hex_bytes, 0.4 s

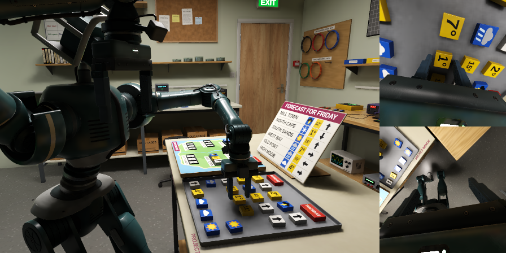R -117 67 455, 0 100 0, -40 0 -92, 110. L 156 402 744, 1 100 0, 99 -1 15, 47. Base. Camera 433, 0 22 98, 100 2 0

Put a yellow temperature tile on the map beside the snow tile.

8008008008008008000007FD80584980180280A978800800800
